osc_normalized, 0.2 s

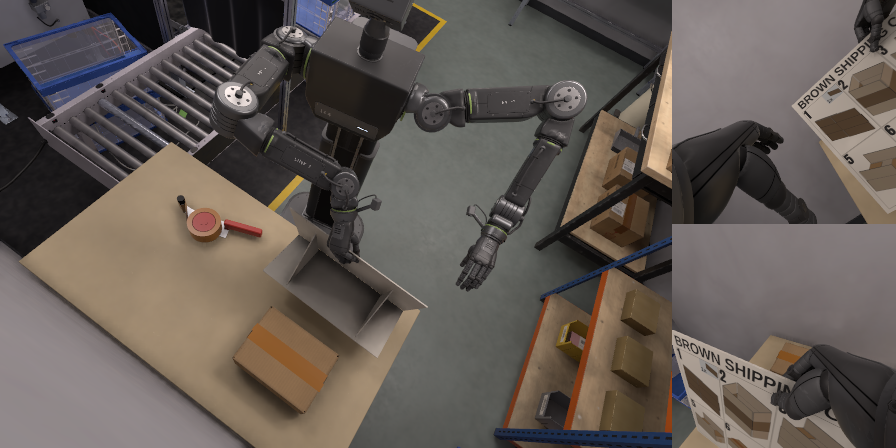R 478 183 1126, -4 58 -81, 98 -14 -14, 0, tips 13 32 103, 18 42 105, 3 41 105, -10 39 102, -22 38 91. L 383 461 1116, 46 -7 -88, -87 12 -47, 81, tips 13 10 103, 17 -89 104, 3 -89 105, -10 -90 102, -23 -87 86. Base. Camera 894 135 1972, -50 -3 -87, -37 91 18

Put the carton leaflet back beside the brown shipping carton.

[0.016, -0.006, -0.137, 0.019, 0.001, 0.041, 0.99, 0.000, 0.000, 0.000, 0.000, 0.000, 0.000, 0.000, 0.000, 0.000, 0.000, 0.000, 0.000, 0.000, 0.000, 0.000, 0.000, 0.000, 0.000, 0.000, 0.000, 0.000, -1.00, 0.000, 0.000, 0.000, 0.000, 0.000, 0.000, 0.000, 0.000, 0.000, 0.000, 0.000, 0.000, 0.000, 0.000, 0.000, 0.000, 0.000, 0.000]
